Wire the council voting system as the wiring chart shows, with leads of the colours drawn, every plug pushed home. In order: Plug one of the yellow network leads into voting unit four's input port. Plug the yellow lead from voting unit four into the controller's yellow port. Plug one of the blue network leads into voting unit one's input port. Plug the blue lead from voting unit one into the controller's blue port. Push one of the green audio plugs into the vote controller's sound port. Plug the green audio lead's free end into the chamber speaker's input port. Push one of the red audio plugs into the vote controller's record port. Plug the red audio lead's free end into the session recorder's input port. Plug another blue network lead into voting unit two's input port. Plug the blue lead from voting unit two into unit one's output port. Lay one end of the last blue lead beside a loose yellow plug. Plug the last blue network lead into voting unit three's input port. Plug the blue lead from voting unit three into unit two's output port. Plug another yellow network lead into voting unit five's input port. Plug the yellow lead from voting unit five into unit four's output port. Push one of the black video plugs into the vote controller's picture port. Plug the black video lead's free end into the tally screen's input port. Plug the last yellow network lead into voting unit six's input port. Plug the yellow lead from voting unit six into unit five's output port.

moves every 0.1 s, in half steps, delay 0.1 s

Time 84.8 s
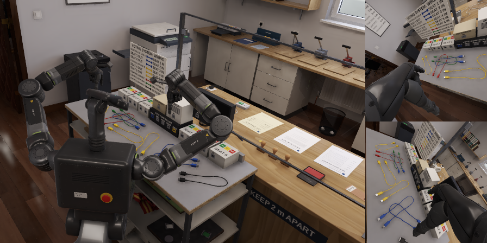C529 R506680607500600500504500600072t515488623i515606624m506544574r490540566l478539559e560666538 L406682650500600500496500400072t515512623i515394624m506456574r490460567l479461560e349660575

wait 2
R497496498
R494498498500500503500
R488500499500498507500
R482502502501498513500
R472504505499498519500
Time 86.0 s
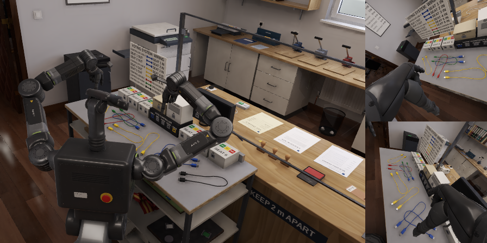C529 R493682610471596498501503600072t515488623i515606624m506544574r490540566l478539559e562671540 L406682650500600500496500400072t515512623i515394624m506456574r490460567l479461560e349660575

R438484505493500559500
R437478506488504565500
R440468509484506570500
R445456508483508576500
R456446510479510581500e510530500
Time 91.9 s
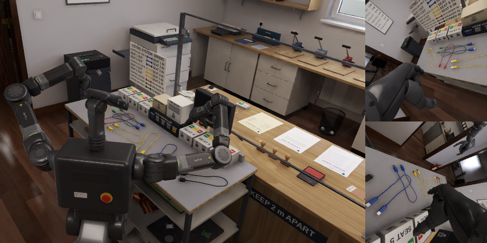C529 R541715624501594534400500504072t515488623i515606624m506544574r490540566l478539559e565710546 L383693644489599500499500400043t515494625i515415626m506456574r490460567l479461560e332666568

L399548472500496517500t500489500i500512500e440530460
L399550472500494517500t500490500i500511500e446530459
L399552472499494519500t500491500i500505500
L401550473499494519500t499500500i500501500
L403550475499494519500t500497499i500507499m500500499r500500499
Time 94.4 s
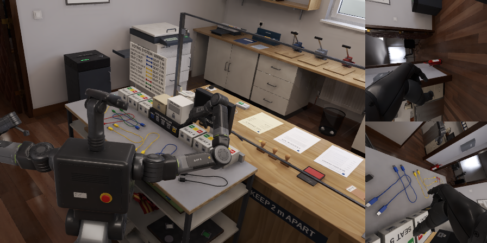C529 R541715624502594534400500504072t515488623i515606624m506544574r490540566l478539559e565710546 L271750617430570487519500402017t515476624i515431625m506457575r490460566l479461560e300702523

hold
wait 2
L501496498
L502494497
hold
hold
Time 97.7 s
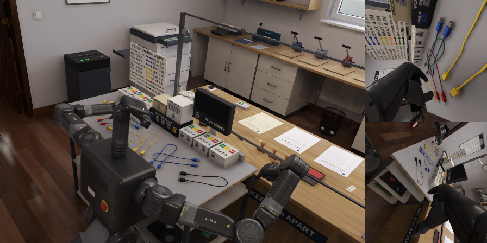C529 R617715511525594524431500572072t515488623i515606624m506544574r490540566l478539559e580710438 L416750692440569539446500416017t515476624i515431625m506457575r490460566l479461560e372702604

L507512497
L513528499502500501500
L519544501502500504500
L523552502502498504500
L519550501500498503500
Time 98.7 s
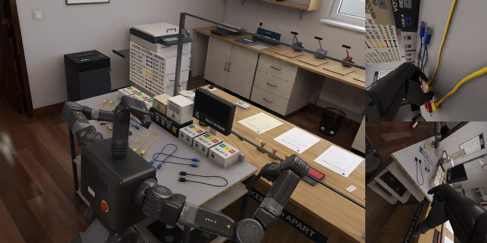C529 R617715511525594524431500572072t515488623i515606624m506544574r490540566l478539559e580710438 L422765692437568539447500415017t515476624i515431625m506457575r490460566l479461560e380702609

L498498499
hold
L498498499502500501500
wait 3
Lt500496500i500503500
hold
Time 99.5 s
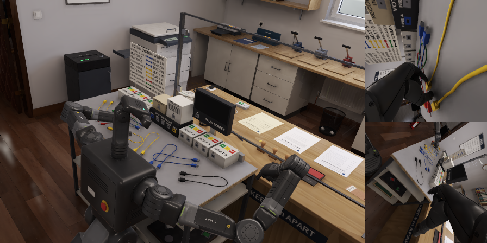C529 R617715511525594524431500572072t515488623i515606624m506544574r490540566l478539559e580710438 L421765692437567539447500415017t515476624i515431625m506457575r490460566l479461560e380702609

L501496498t500496500i500503500
Lt500496500i500503500
Li500503500
Lt500497500i500503500
Lt500497500i500503500
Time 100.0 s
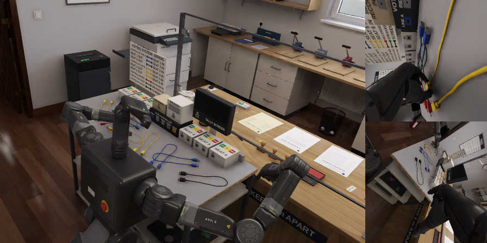C529 R617715511525594524431500572072t515488623i515606624m506544574r490540566l478539559e580710438 L422765692437567539447500415008t515469624i515436625m506457574r490460566l479461560e380702609

Lt499497500i500503500
Lt499497500i500504500
Lt500501500i500499500
Lt501494498i501506498m500500499r500500499l500500499
Lt502487496i502512496m500500497r500500497l501500497
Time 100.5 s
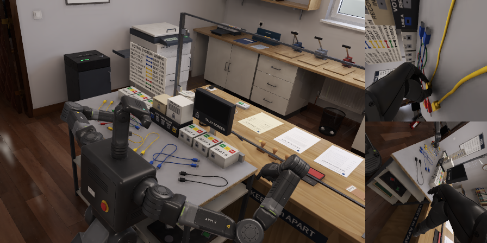C529 R617715511525594524431500572072t515488623i515606624m506544574r490540566l478539559e580710438 L422765692437567539447500415005t515468624i515438625m506457575r490460566l479461560e380702609

Lt502484495i503515495
Lm500500497r500500497l501499497
Lt501485495i502515495m500500497r500500497
Lt502485495m500500497r500500497l500500498
Lm500500497r500500497l500500498
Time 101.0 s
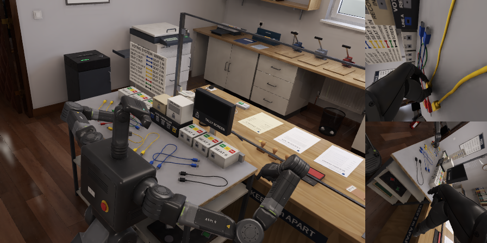C529 R617715511525594524431500572072t515488623i515606624m506544574r490540566l478539559e580710438 L422765692437567539447500415002t515465624i516440625m507456570r490460562l479460556e380702609

hold
L500494497m500500497r500499497l500499498
L501488498
L502476497m500500497r500499498l500499498
L503464495
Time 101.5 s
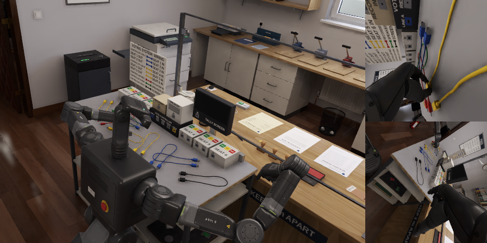C529 R617715511525594524431500572072t515488623i515606624m506544574r490540566l478539559e580710438 L422763692437567539447500415002t515466624i516440625m507456565r490459558l479459552e379701609

L506458495m500499498r499499499
L506458495
L505466496
L502476497m500500499r500499499l500499499
L500486497
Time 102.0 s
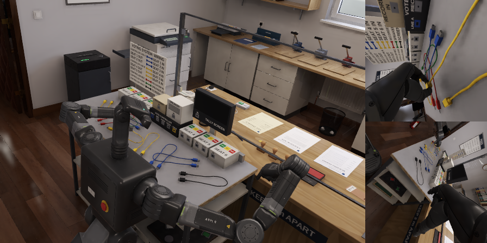C529 R617715511525594524431500572072t515488623i515606624m506544574r490540566l478539559e580710438 L423755691437567539447500415003t515466624i516440625m507455563r490458557l478459551e378701608

hold
hold
L501498498
hold
L504498498500502500500
L517494490500508500500
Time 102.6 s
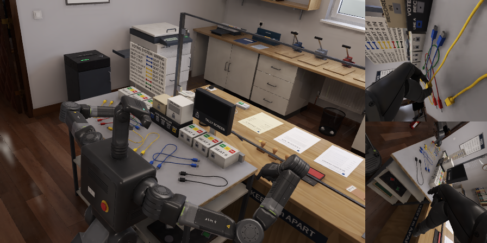C529 R617715511525594524431500572072t515488623i515606624m506544574r490540566l478539559e580710438 L423754691437567540447500415003t515466624i516440625m507455563r490458556l478458551e378701608

L534490480500516500500
L550486472500524500500
L560486464498532499500
L565486460498536499500
L564486462500538497500
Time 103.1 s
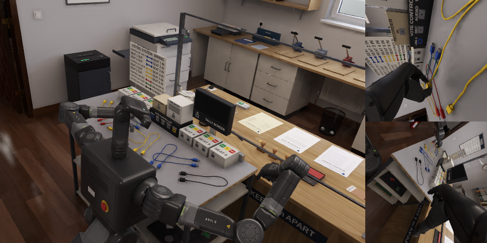C529 R617715511525594524431500572072t515488623i515606624m506544574r490540566l478539559e580710438 L438751684450568554427500432003t515466624i516440625m507455563r490458556l478458551e376701607

L562488465501538498500
L559490466501540498500
L559492466498540499500
L558494467498538499500
L557496469498538499500
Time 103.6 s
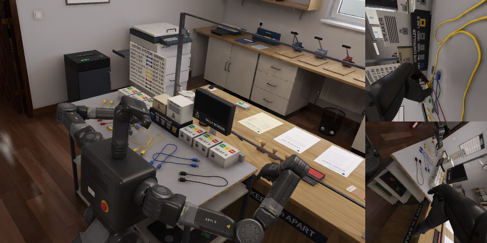C529 R617715511525594524431500572072t515488623i515606624m506544574r490540566l478539559e580710438 L453749676469568566410500457003t515466624i516440625m507455563r490458556l478458551e374702605

L554496470498540499500
L554496470498540499500
L554496470500540497500
L553498471500540497500
L553500471500540500500
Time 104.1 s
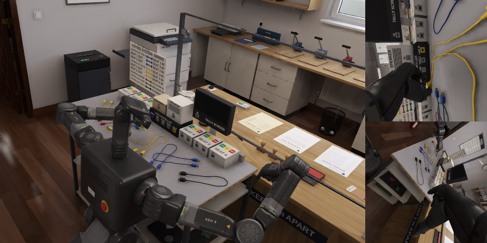C529 R617715511525594524431500572072t515488623i515606624m506544574r490540566l478539559e580710438 L469749669496569573400501494003t515466624i516440625m507455563r490458556l478458551e375701606

L553500471500538500500e513490512
L553500471498538499500e517488514
L551500473498538499500e518488516
L553506471498540499500e524490517
L556506474498540499500e529488521
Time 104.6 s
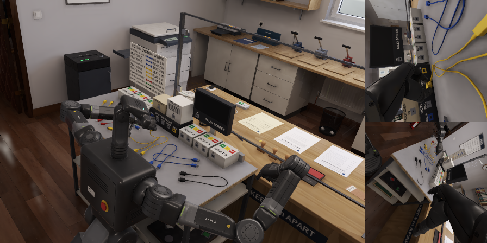C529 R617715511525594524431500572072t515488623i515606624m506544574r490540566l478539559e580709438 L482750662518569570403501525003t516466624i516440625m507455563r490458556l478458551e380699609

L557508472500540500500e537484524
L557510472500538500500
L558512470500538500500
L563516471499540502500
L566518473499540502500
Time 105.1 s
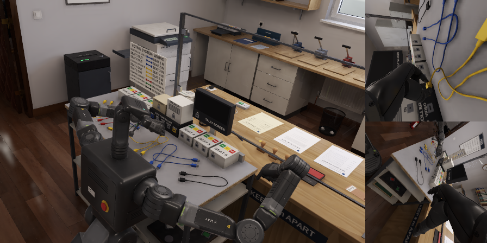C529 R617715511525594524431500572072t515488623i515606624m506544574r490540566l478539559e580710438 L498753655540570559417501555003t515466624i516440625m507455563r490458556l478458551e390697615

L573516484498540499500
L577514496498536499500
L567508513500526497500
L549500528501512498500
L529498525501504498500
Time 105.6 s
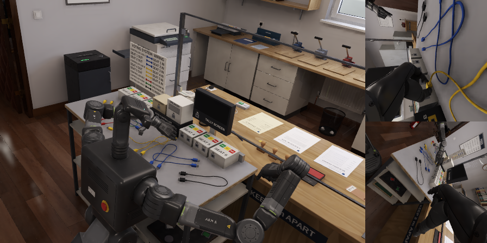C529 R617715511525594524431500572072t515488623i515606624m506544574r490540566l478539559e580710438 L516757655554570546433502575003t515466624i516440625m507455563r490458556l478458551e408704621

L515496513e524498505
L504498505500500500500
hold
hold
hold
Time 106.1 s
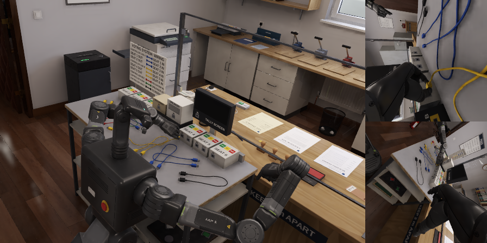C529 R617715511525594524431500572072t515488623i515606624m506544574r490540566l478539559e580710438 L518757657554570546434502575003t515466624i516440625m507455563r490458556l478458551e411704621

hold
hold
L496496499
hold
L497498500
hold
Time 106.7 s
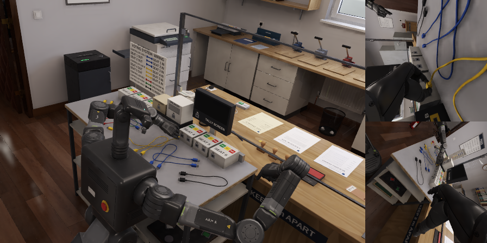C529 R617715511525594524431500572072t515488623i515606624m506544574r490540566l478539559e580710438 L518757657554570546434502575003t515466624i516440625m507455563r490458556l478458551e411704621

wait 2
L502498504505498496500
L505500506510496493500
L507500507
L507500507
L509496509
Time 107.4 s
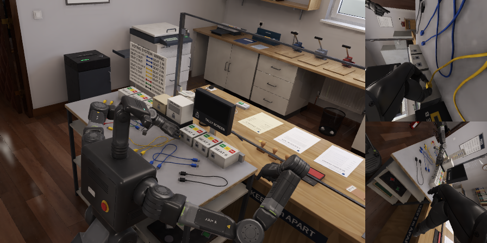C529 R617715511525594524431500572072t515488623i515606624m506544574r490540566l478539559e580710438 L520757659556566550433501574003t515466624i516440625m507455563r490458556l478458551e411705621

L507498507
L507496505
L505498506
hold
L502498504
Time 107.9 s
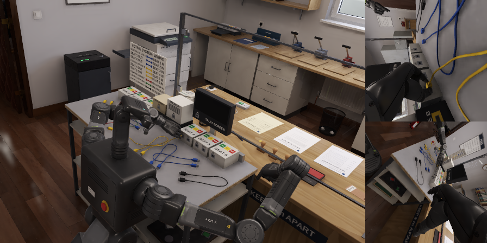C529 R617715511525594524431500572072t515488623i515606624m506544574r490540566l478539559e580710438 L521757660556567550433501574003t516465624i516440625m507455563r490458556l478458551e413706621

L502498504
hold
hold
L503500507t501481493i503518493r500499500
L505500513t503472487i506528487l500500501
L506500516t503470486i506529485
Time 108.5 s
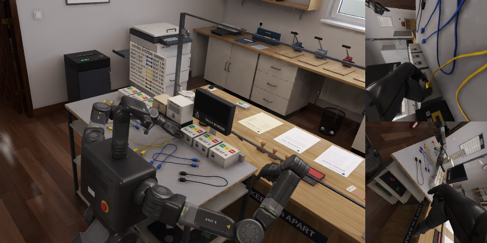C529 R617715511525594524431500572072t515488623i515606624m506544574r490540566l478539559e580710438 L522757661556566550433501574002t516465624i516440625m507455563r490457556l478458551e414706622

L504500518t503470486i506530485
L507500522l501500500
L507500525
L507500525
L505502521
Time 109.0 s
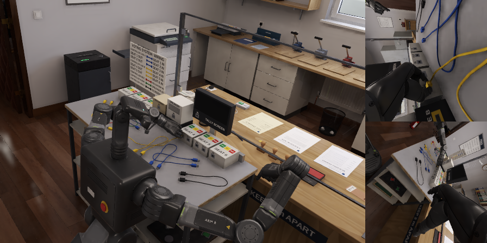C529 R617715510525594524431500572072t515488623i515606624m506544574r490540566l478539559e580710438 L523757663556567549434501575001t517464623i516440625m507455563r490457556l478458551e417707622

L506500516
L508500513
hold
hold
L507502515501498498500
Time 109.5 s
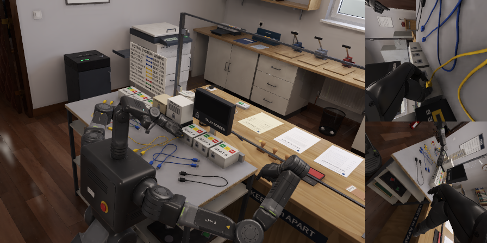C529 R616715510525594524431500572072t515488623i515606624m506544574r490540566l478539559e580710438 L523757663556567549433501574001t517464623i516439625m507455563r490457556l478458551e417707622

hold
hold
L503500507t501484494i503517494
L497498500500500500500t499500500i500501500
L498498499t500501500i500499500
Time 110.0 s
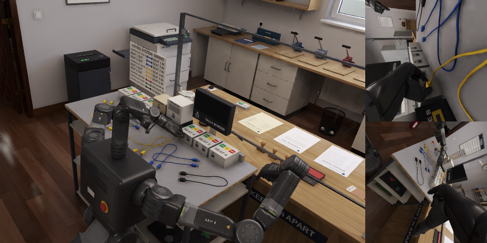C529 R617715510525594524431500572072t515488623i515606624m506544574r490540566l478539559e580710438 L523757662556567549433501575003t517465624i517439625m507455563r490457556l478458551e416707622

L497496498t500501500i499499500
L487482488t500501500i499499500
L470466476500498500500t500502500i500498500
L452452471500486500500t499509500i500492500m500501504r500502503l500502502
L435450473502472501500i500494500r500501503l500501503
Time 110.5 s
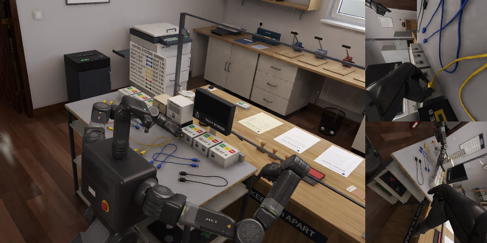C529 R617715511525594524431500572072t515488623i515606624m506544574r490540566l478539559e580710438 L520753660555567550432501574007t517468624i516436625m507455563r490457556l478458551e408703621

L427454485500464500500t498506501i499496500m500500506r500502506l501502505
L425462498497460500500m500500506r500501505l500501503
L424470510497460500500t499501500m499500506r500500504l500500503
L428476515499460502500m500501504r500500502l500500502
L431482514499460502500m500500502r500500502
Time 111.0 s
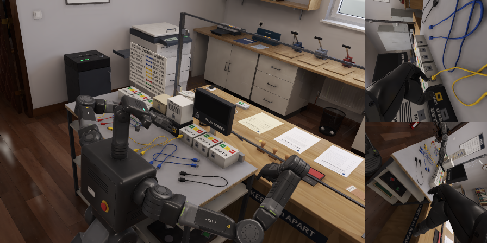C529 R617715511525594524431500572072t515488623i515606624m506544574r490540566l478539559e580710438 L501743659536567565413500549017t515476624i515430625m506457572r490459564l478460557e390694614

L432484516498458499500m500500501l500500501
L432486516498458499500r500500502l500500501
L434488517500458500500
L437490516500458500500
L437492516500458500500l501501501
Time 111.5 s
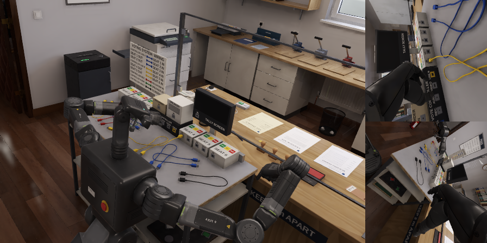C529 R617715511525594524431500572072t515488623i515606624m506544574r490540566l478539559e580710438 L481740664509568573401501511017t515476624i515430625m506457574r490459566l478460559e380697609

L437494516499460502500
L437496516499460502500
L438498517500460500500
L440498516500458500500
L437498516499458502500
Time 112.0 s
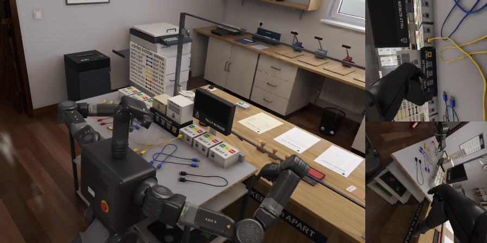C529 R617715511525594524431500572072t515488623i515606624m506544574r490540566l478539559e580710438 L466739668485568572402501479017t515476624i515430625m506457574r490459566l479461560e375700606

L438498517499460502500
L437502519500460500500
L436504518500460500500
L433506518500460500500
L434506520499460502500
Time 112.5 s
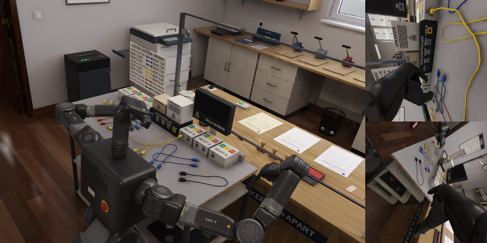C529 R617715511525594524431500572072t515488623i515606624m506544574r490540566l478539559e580710438 L449740672461569562416501446017t515476624i515430625m506457574r490459566l479461560e373701604

L432508520500458500500
L432512520500460500500
L426518521500460500500
L425522523500460500500
L422530523498460499500
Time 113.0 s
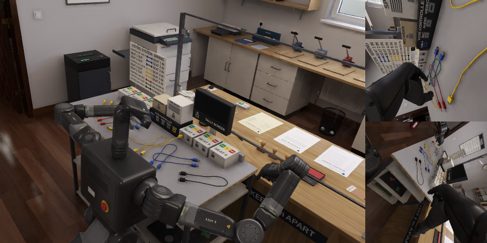C529 R617715511525594524431500572072t515488623i515606624m506544574r490540566l478539559e580710438 L428744678441569542443501418017t515476624i515430625m506457574r490459566l479461560e372702604

L424536524497462500500
L437540519499474502500
L460540511502488501500
L479532502
L493518500
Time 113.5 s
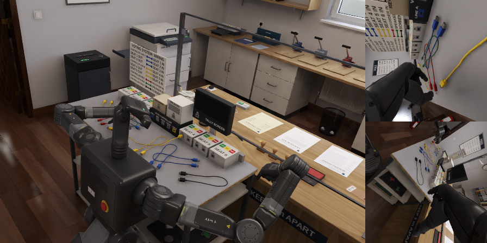C529 R617715511525594524431500572072t515488623i515606624m506544574r490540566l478539559e580710438 L415754682434569529460500408017t515476624i515430625m506457574r490459566l479461560e372702603

L498508499500500500500
hold
L501498498
hold
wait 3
L501498498
